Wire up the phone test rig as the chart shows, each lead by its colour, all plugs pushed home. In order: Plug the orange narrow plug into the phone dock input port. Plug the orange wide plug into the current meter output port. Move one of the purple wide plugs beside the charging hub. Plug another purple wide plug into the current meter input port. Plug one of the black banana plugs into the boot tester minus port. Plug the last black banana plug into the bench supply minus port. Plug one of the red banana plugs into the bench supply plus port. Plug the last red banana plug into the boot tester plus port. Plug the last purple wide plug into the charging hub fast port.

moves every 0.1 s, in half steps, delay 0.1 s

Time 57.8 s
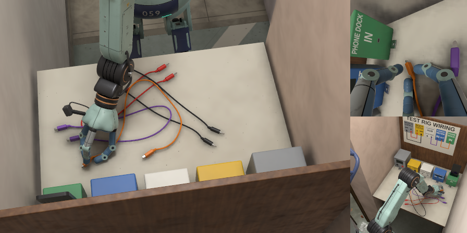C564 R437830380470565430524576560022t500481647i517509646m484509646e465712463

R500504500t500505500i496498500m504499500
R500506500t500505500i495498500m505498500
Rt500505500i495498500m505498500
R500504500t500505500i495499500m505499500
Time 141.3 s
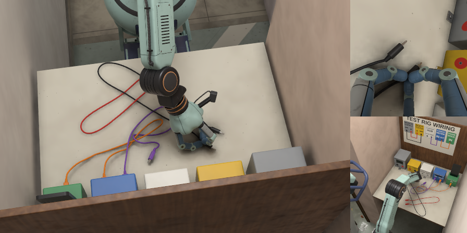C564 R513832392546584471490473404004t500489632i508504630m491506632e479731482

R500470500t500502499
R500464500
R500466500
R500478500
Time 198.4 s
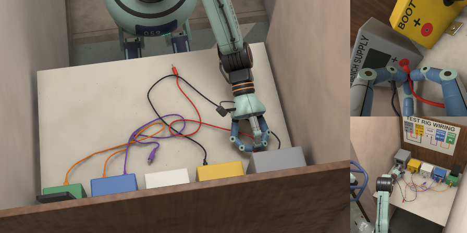C564 R546825383519537409490593535006t500489631i510506633m491505633e500734483

R501500496
R501500496
R501500494
hold
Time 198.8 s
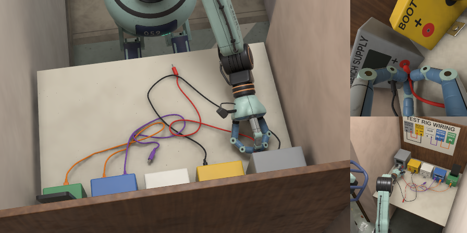C564 R546825381519537409490593535006t500489631i510506633m491505633e500735483

hold
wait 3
R500500498t500508495i486492489m514492488
R501500496t500513491i481488482m520489481
R501500492t500514490i479488480m521488479
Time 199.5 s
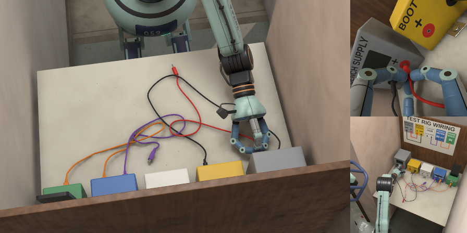C564 R546825381519537409490593535006t500489631i510506633m491506633e500735483

R502500489
R502500486
R501500484
R502500486i479487480
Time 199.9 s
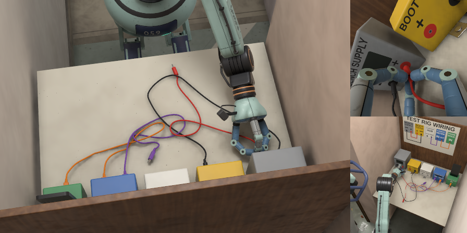C564 R546825380519537409490593536006t500490630i510507633m492508633e500735482

R501500484
R502500479
R502500477
R502498477
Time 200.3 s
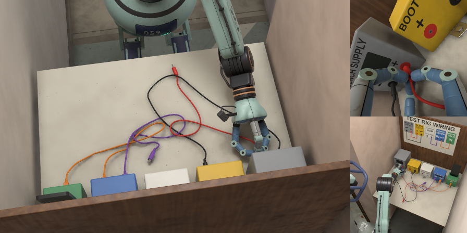C564 R547825379519537409490593536006t500490629i510507633m492508633e500736482

hold
hold
R502500477t500514491i477485478m522484477
R504500475t500515490i476484476m523483475
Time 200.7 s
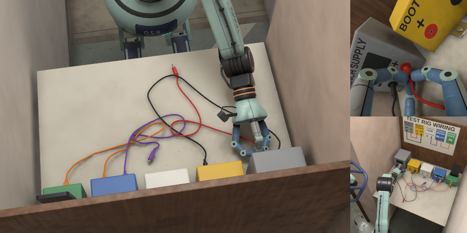C564 R547825379519537409490593536006t500491629i510508633m492508633e500736481

R503500473i476484475m524483474
R500500478
hold
hold
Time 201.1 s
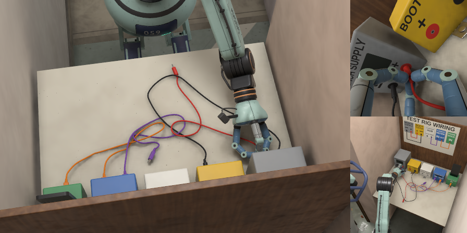C564 R547825378519537409490593536006t500491629i510508633m492508633e501737481

R500500486
R499500494
R498500500
R496500503
R496500503
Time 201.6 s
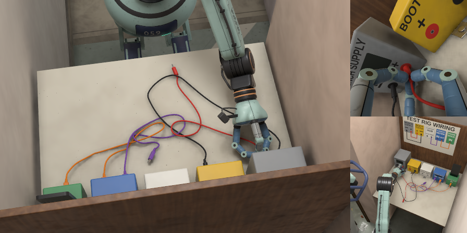C564 R547825378519537409491593536006t500490630i509507633m492508634e501736481

Rt500516488i476484474
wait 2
Rt500514490i478486477m522485476
Rt500504496i489492488m510491487
Rt500492501i504501496m495500496
Rt500488502i510504499m489504499
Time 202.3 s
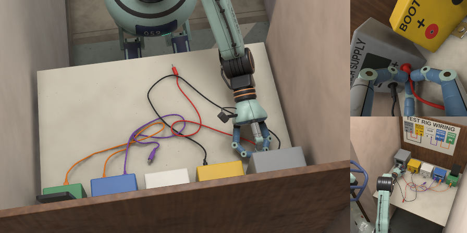C564 R547825379519537409490593535005t500490630i509507634m492507634e501736481

Rt500487504i512506501m488506500
Rt500493502i508504502
Rt500498500m497502500
hold
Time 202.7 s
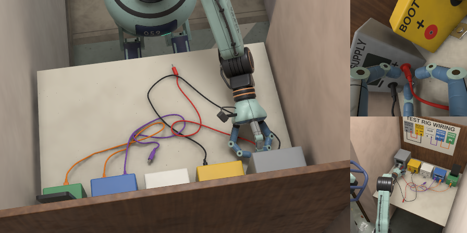C564 R546825379519537409490593535030t500477633i519511633m480512633e500736482

R500500500t500501500m501499500
hold
R499498504
R497496509
R497494517
R495490527
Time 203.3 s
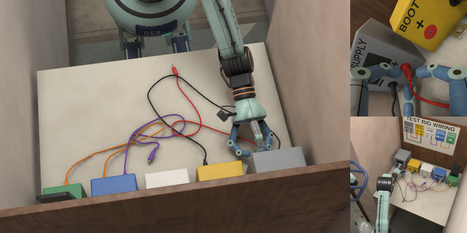C564 R546824380519537409490593535028t500478633i520511633m481511632e500735483

R494488538
R494486544
R494488536i499500500
R495494517
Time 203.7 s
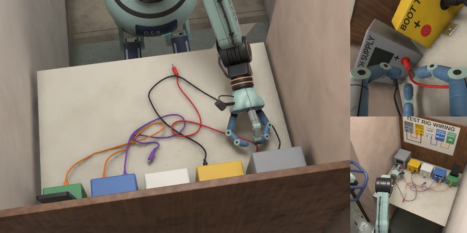C564 R545822388519537409490593535028t500478633i520511633m481511633e498730488

hold
hold
hold
R497494507504492510500
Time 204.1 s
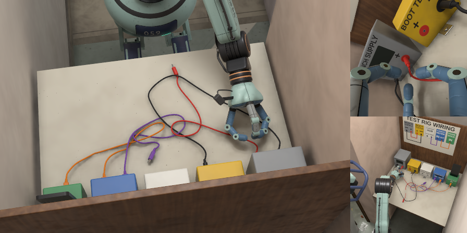C564 R544821389519537409490593535028t500478633i519511632m481511633e497730488

R494488513506482521500
R485484519508474533500
R478486524509470541500
R475488529510466543500
